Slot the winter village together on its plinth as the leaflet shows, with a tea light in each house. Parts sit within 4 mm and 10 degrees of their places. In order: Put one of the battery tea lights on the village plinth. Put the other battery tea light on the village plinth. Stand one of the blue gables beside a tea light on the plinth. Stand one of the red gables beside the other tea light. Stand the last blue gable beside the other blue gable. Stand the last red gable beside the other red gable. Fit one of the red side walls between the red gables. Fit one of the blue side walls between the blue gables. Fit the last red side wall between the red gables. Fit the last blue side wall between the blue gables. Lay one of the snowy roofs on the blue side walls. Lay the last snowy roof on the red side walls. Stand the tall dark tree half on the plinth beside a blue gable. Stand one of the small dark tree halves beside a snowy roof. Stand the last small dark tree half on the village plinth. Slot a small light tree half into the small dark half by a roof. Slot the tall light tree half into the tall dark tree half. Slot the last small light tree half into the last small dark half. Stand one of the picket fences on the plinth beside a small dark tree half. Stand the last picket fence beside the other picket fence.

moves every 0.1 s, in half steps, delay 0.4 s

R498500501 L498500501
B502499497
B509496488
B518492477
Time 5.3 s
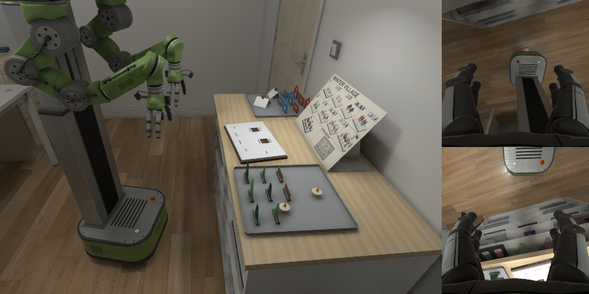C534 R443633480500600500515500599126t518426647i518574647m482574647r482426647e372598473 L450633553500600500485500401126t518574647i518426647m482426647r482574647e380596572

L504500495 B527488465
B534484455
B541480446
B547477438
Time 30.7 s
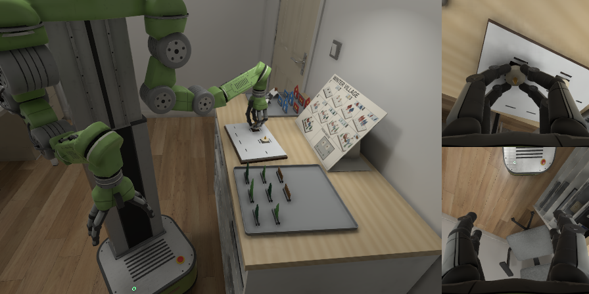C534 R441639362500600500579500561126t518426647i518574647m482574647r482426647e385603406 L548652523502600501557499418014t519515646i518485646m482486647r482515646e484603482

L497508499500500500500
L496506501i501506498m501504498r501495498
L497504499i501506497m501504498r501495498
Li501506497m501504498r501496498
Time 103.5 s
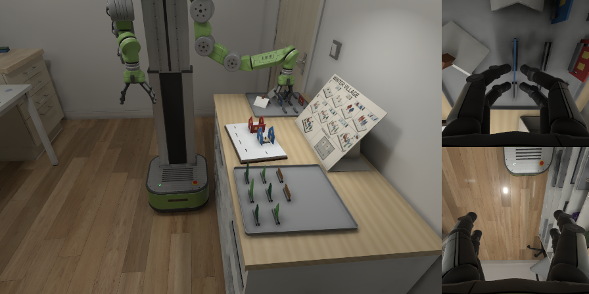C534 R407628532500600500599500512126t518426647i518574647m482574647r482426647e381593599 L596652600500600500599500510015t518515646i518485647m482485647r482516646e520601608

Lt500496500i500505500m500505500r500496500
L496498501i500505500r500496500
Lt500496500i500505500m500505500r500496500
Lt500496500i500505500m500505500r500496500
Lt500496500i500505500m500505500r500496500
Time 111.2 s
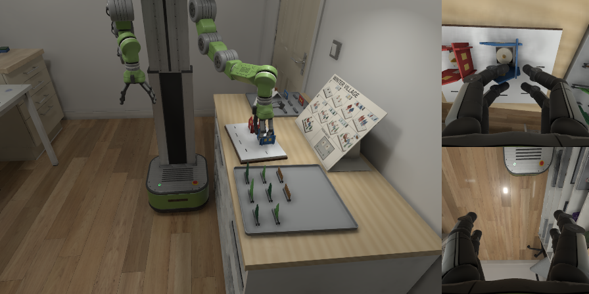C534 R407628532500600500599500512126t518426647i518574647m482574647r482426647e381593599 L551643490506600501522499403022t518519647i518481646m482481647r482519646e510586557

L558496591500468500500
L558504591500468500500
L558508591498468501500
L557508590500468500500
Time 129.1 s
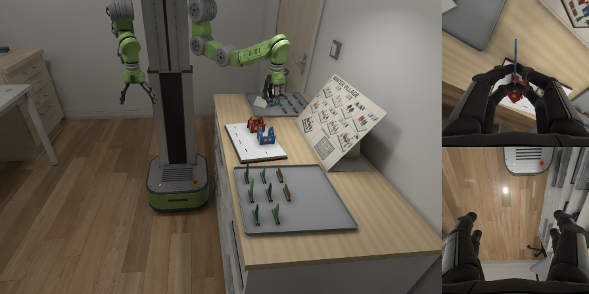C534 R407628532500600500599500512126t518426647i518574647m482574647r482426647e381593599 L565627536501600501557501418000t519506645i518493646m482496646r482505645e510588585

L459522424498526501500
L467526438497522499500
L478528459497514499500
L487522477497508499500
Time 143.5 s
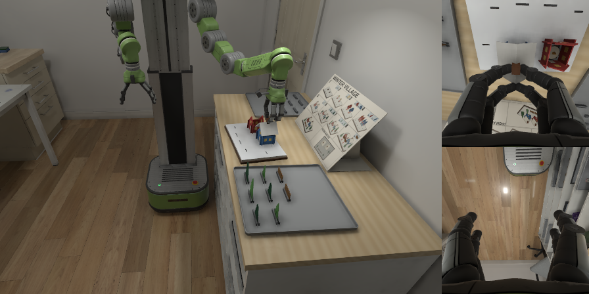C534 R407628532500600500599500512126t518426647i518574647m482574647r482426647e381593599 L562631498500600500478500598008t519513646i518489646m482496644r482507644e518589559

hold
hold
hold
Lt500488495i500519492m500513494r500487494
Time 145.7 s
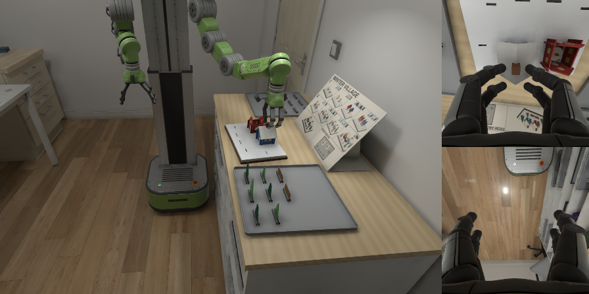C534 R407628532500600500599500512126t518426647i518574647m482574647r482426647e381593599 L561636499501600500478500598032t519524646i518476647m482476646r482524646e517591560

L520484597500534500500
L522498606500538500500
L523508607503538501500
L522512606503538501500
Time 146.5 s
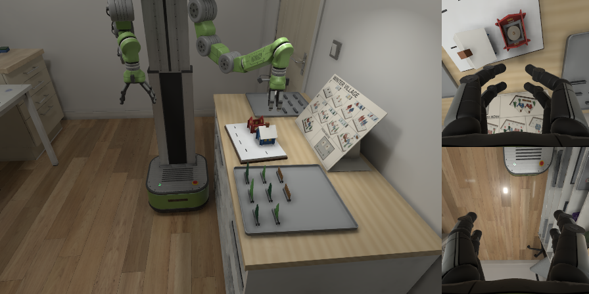C534 R407628532500600500599500512126t518426647i518574647m482574647r482426647e381593599 L568627526501600499512501599032t519524646i518476647m482476646r482524646e516593575

L522510606502538499500
L522510606503536501500
L523512604503536501500
L522512603502538499500
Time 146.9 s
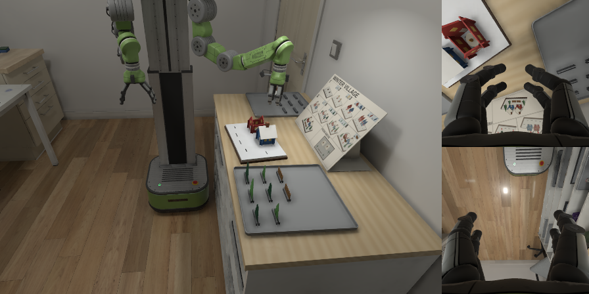C534 R407628532500600500599500512126t518426647i518574647m482574647r482426647e381593599 L573630548501600499540501592032t519524646i518476647m482476646r482524646e513595588

L520510604502538499500
L520510604502536499500
L522510606502536499500
L522510606502538499500
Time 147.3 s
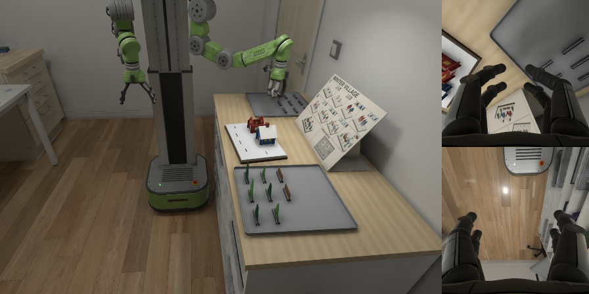C534 R407628532500600500599500512126t518426647i518574647m482574647r482426647e381593599 L578633571501600499564500577032t519524646i518476647m482476646r482524646e511595598

L523510604503538501500
L522508603503538501500
L522508603502536499500
L521510601502536499500
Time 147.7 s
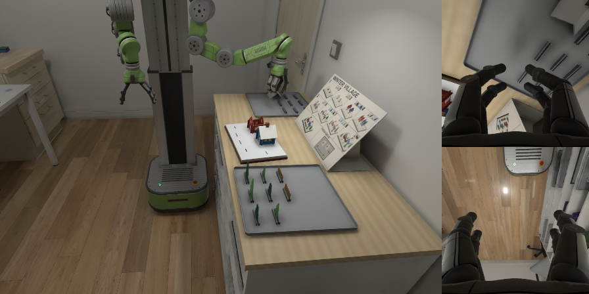C534 R407628532500600500599500512126t518426647i518574647m482574647r482426647e381593598 L584636593501600499583500556032t519524646i518476647m482476646r482524646e510595606

L519510591502532499500
L514510577502528499500
L510514556502520499500
L506514534502512499500
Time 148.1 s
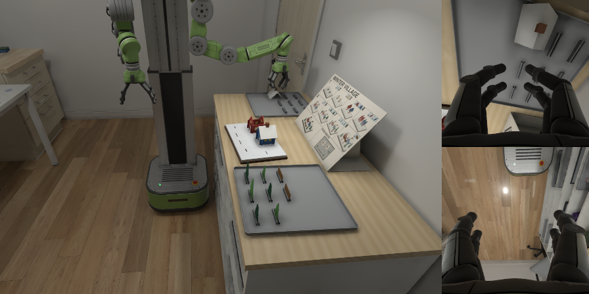C534 R407628532500600500599500512126t518426647i518574647m482574647r482426647e381593599 L589638616500600499595500531032t519524646i518476647m482476646r482524646e513593613

L501508516502506499500
L499502506
hold
L497498499499500498500
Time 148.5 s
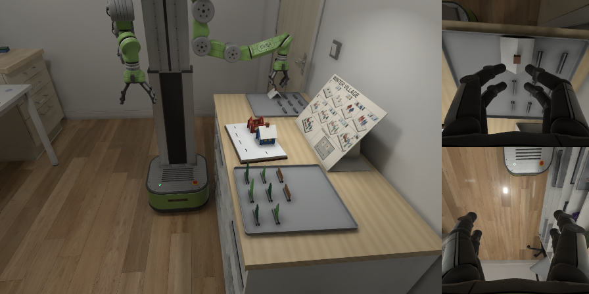C534 R407628532500600500599500512126t518426647i518574647m482574647r482426647e381593599 L592641631500600500599500513032t519524646i518476647m482476646r482524646e517592618

Le496462501
L498498501500500500500
hold
hold
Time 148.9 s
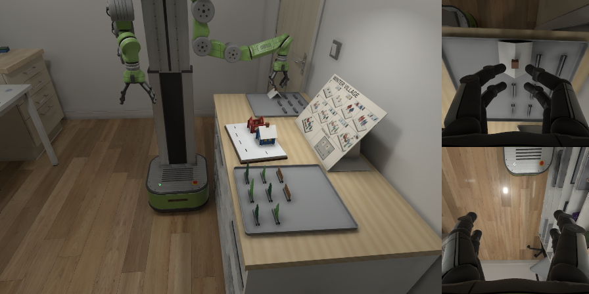C534 R407628532500600500599500512126t518426647i518574647m482574647r482426647e381593599 L593642632500600500599500511032t519524646i518476647m482476646r482524646e518592619

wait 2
L497516499t500496500i500505500m500504500r500496500
L497530499500498500500
L499532498t500496500i500505500r500496500
L499524498t500496500i500505500m500504500r500496500
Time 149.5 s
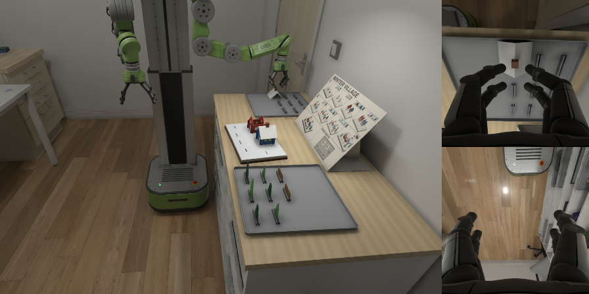C534 R407628532500600500599500512126t518426647i518574647m482574647r482426647e381593599 L593642632500600500599500511032t519524646i518476647m482476646r482524646e518592619

L497512499t500496500i500505500m500504500r500496500
Lt500496500i500505500r500496500
Lt500496500i500505499m500504500r500496500
Lt500496500i500505499m500504500r500496500
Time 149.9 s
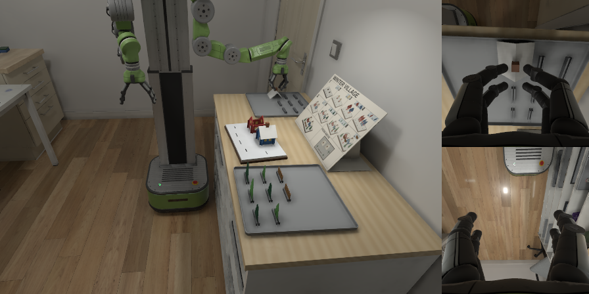C534 R407628532500600500599500512126t518426647i518574647m482574647r482426647e381593599 L593647632500600500599500512024t519520646i518480647m482480646r482521646e517595619

Lt500496500i500505500m500504500r500496500
Lt500501500i500500501m500504500r500496500
Lt500501500m500504500r500496500
L498500501t500495498i500508497m500505498r500495498
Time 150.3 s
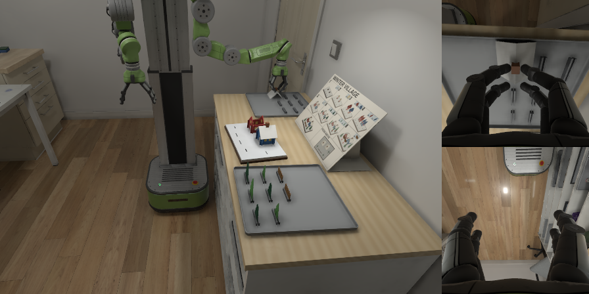C534 R407628532500600500599500512126t518426647i518574647m482574647r482426647e381593599 L593649631500600500599500512014t519515646i518485647m482483646r482517646e517596619

L498496501t500485494i500521490m500517492r500483492
L497474499t500477489i500532482m500526484r500473484
L497452492500502500500t500477488i500532481m500524485r500475485
L494446461500514500500t500479490i500531483m500521488r500479488
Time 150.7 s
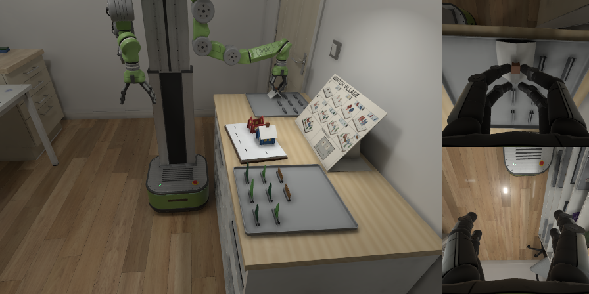C534 R407628532500600500599500512126t518426647i518574647m482574647r482426647e381593599 L593649631500600500599500512013t519515647i518486648m482488646r482512646e517596619

L486454428500526500500t500480490i500530484m500519489r500480489
L480466408500534500500t500481491i500529485m500519490r500481490
L477474400500536500500i500528485m500518490
L475478397498536501500m500518491r500482490
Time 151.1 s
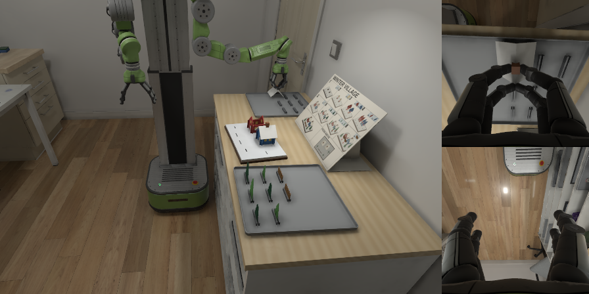C534 R407628532500600500599500512126t518426647i518574647m482574647r482426647e381593599 L593644631500600500599500511008t519512646i518488646m482495643r482505643e517594619

L472478399498536501500t500482491
L467478399498538501500i500527486m500517491r500483491
L466478400498538501500t500482492
L463478400498536501500i500526486
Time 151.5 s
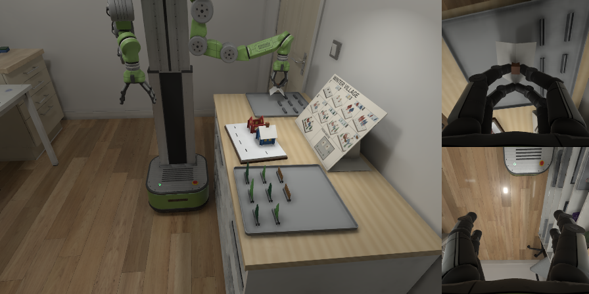C534 R407628532500600500599500512126t518426647i518574647m482574647r482426647e381593599 L589636612501600501599499488008t519512646i518488647m482495643r482505643e514591612

L461478401500536500500
L458478403500538500500
L455478405498538501500t500483492i500525487m500515492r500484492
L453478407498536501500t500484492i500524488r500485492
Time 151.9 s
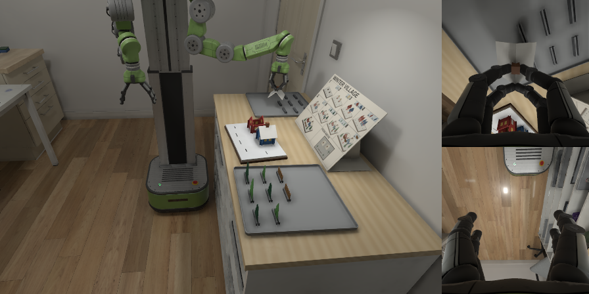C534 R407628532500600500599500512126t518426647i518574647m482574647r482426647e381593598 L583632590500600500592500461008t519512646i518488647m482495643r482505643e510588606

L451478408498536501500
L450476409498536501500t500484493m500514493r500486493
L445478409498536501500
L443480413498536501500
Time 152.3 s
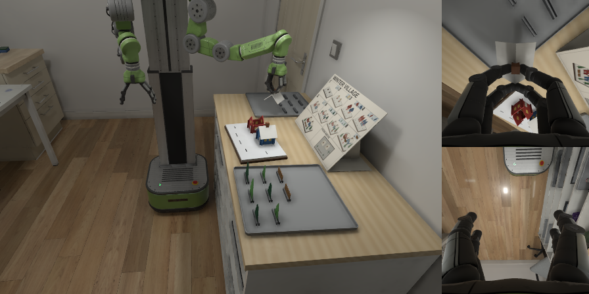C534 R407628532500600500599500512126t518426647i518574647m482574647r482426647e381593599 L574627568500600501578500437008t519512646i518488647m482495643r482505643e506586599

L442484416497536499500
L441492417497536499500t500485493i500523489m500513493
L439506423498536501500
L450528439498530501500i500522489r500487493
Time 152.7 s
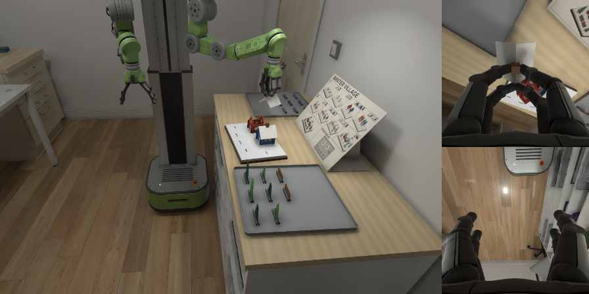C534 R407628532500600500599500512126t518426647i518574647m482574647r482426647e381593599 L563623548500600501558501418008t519512646i518488647m482495643r482505644e504582593

L464544457498520501500
L477542472498512501500
L486532485497508499500
L492516496
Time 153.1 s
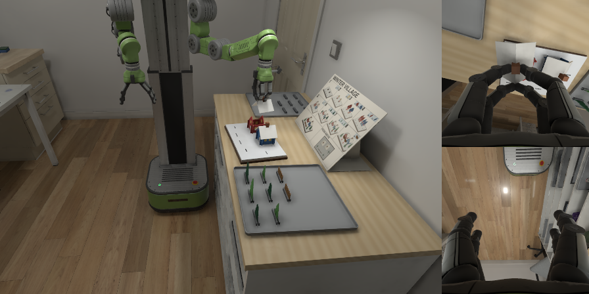C534 R407628532500600500599500512126t518426647i518574647m482574647r482426647e381593599 L550622530500600501533500406008t519512646i518488647m482495643r482505644e502581585

L497504502
L498498504500500500500
hold
L498498501
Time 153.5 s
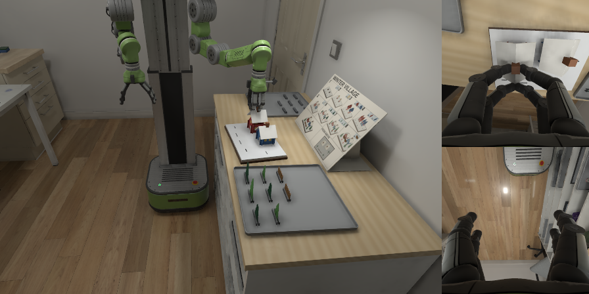C534 R407628531500600500599500512126t518426647i518574647m482574647r482426647e381593599 L545631522500600500522500402008t519512646i518488647m482495643r482506644e500586583

L498500501
L498512501
L498522501
L499520503497500499500
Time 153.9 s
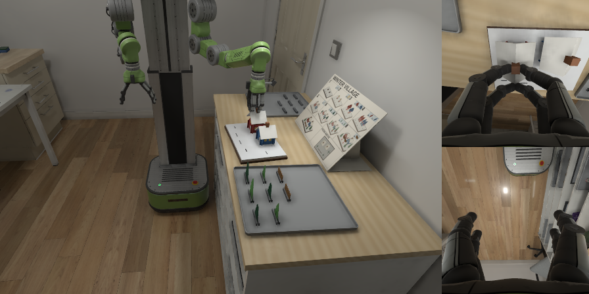C534 R407628532500600500599500512126t518426647i518574647m482574647r482426647e381593599 L544631522500600500521500402008t519512646i518488647m482495643r482506644e500586583

L501510502
hold
L498500501500500500500
hold
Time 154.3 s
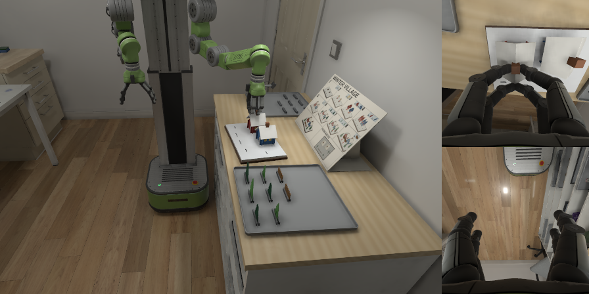C534 R407628532500600500599500512126t518426647i518574647m482574647r482426647e381593599 L544635522500600500521500402008t519512646i518488647m482495643r482506644e500588583

hold
Lt500488495i500517493m500510495r500490495
Lt500496499i500506498m500503499r500496499
Lt500501500i500499500m500499500r500501500
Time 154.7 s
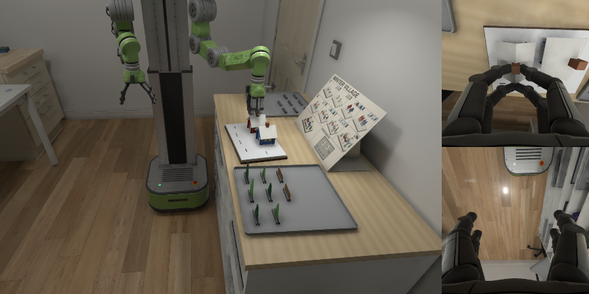C534 R407628532500600500599500512126t518426647i518574647m482574647r482426647e381593599 L545636522500600499522499402008t519512646i518488647m482495643r482506644e500589583

Lt500501500i500499500m500499500r500501500
Lt500502500i500498500m500499500r500502500
Lt500502500i500498500m500498500r500502500
Lt500506499i500494499m500494500r500507500
Lt500507500i500493500m500489502r500511502
Li500494500m500489502r500511502
Lt500503500m500491502r500508502
Lm500494501r500505501
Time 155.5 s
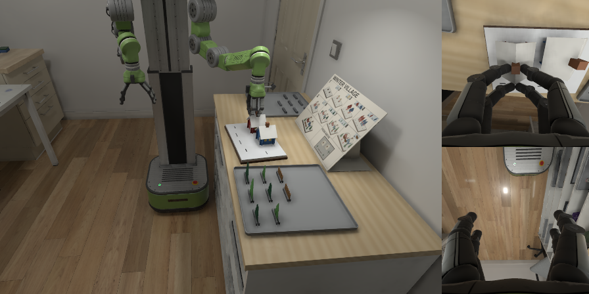C534 R407628532500600500599500512126t518426647i518574647m482574647r482426647e381593599 L544636522500600499522499402013t519515647i518485647m482493644r482508644e500589583

hold
hold
L499496503
L499492503r500501500
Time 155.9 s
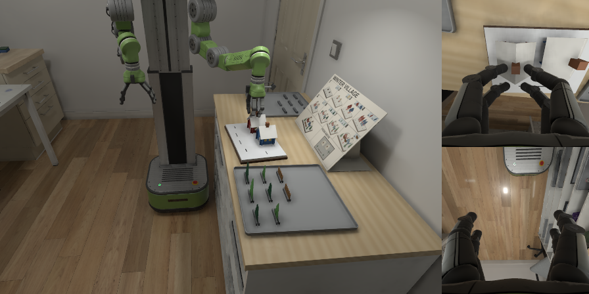C534 R407628532500600500599500512126t518426647i518574647m482574647r482426647e381593599 L544636522500600499522499402027t519522647i518479647m482482646r482519646e500589583

L498474501
L497456502
L497454502
L497462502
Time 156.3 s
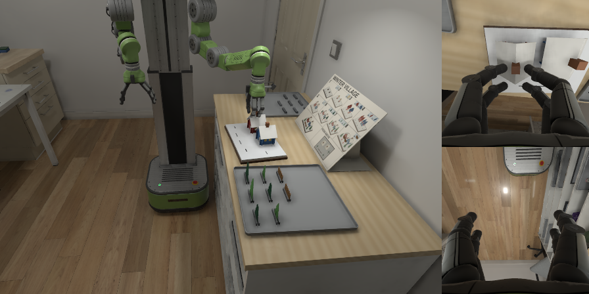C534 R407628532500600500599500512126t518426647i518574647m482574647r482426647e381593599 L545635522500600499522499402028t519522646i518478647m482479646r482521646e500589583

L498478501
L498492501
hold
hold
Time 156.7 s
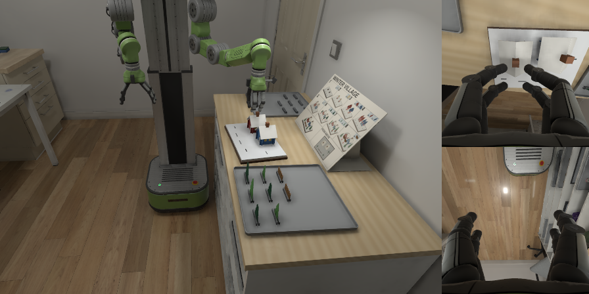C534 R407628532500600500599500512126t518426647i518574647m482574647r482426647e381593599 L544628522500600499522499402028t519522646i518478647m482478646r482522646e500585583

B501499501
B505497502
B510493504
B516489506
B522486508
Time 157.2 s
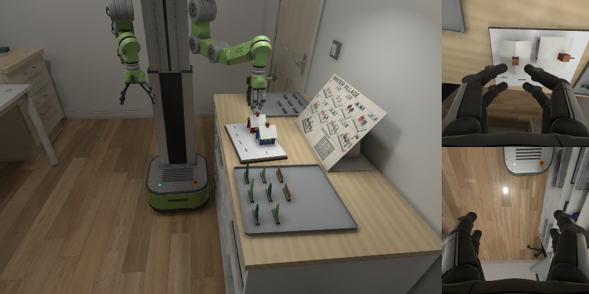C534 R407628532500600500599500512126t518426647i518574647m482574647r482426647e381593599 L544626522500600499522499402028t519522646i518478647m482478646r482522646e500583583

B528482509
B532479511
B536476514
B541474515
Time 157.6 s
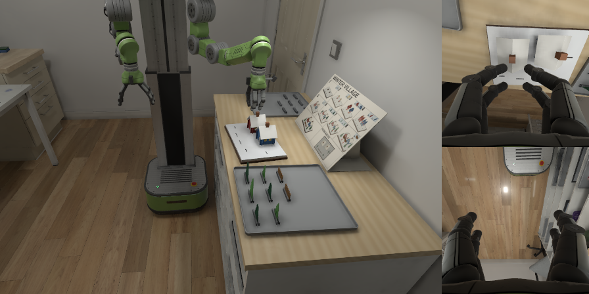C534 R406628527500600500599500513126t518426647i518574647m482574647r482426647e380593594 L543626519500600499523499403028t519522646i518478647m482478646r482522646e499584579

B545471516
B548469518
B552466520
L497498499 B555465520
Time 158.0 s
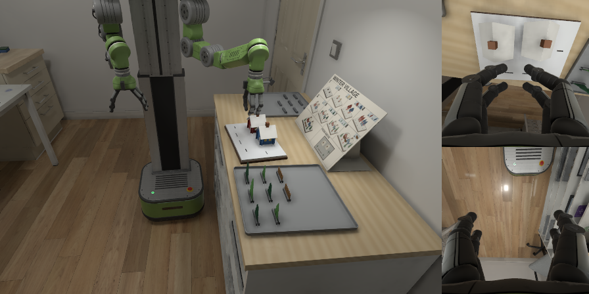C534 R402628510500600500599500517126t518426647i518574647m482574647r482426647e374593578 L539626507500600499527499404028t519522646i518478647m482478646r482522646e493584567

B557464521
B559462522
B561461522
B561461522
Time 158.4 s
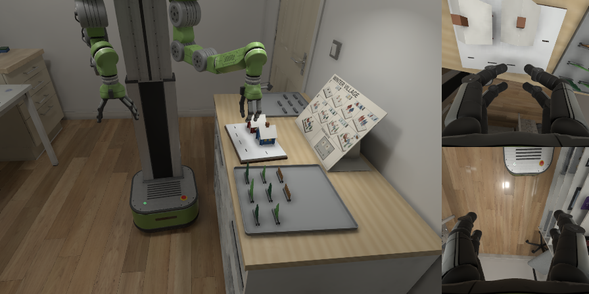C534 R397628485500600500597500522126t518426647i518574647m482574647r482426647e366593552 L535626490500600499532499405028t519522646i518478647m482478646r482522646e486584548

B562461523
B561461523
B561461522
B559462521
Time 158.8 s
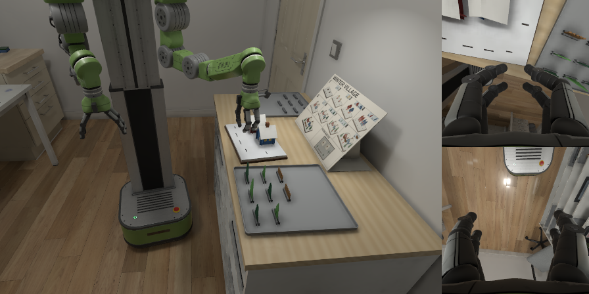C534 R394628455500600500596500529126t518426647i518574647m482574647r482426647e358593521 L531626469500600499538499408028t519522646i518478647m482478646r482522646e478583525

B557463521
B555464520
B553466519
B549469518
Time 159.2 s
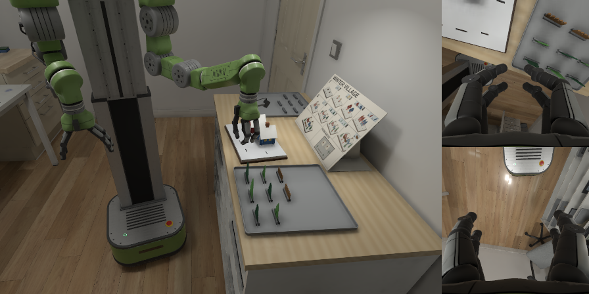C534 R392628425500600500594500535126t518426647i518574647m482574647r482426647e352593488 L528626448500600499544499410028t519522646i518478647m482478646r482522646e471583500

B545471517
B541473516
B538476514
B533479512
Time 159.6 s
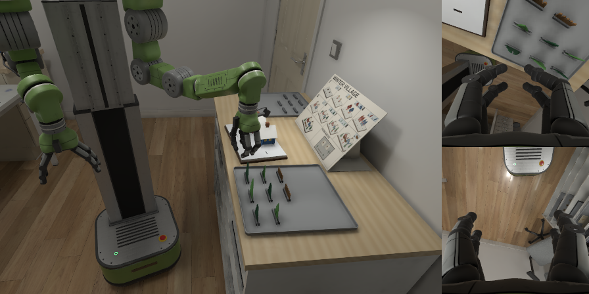C534 R392628397500600500591500541126t518426647i518574647m482574647r482426647e348593457 L526626429500600499550499413028t519522646i518478647m482478646r482522646e467583477

B528482510
B522485508
B517489506
B512492504
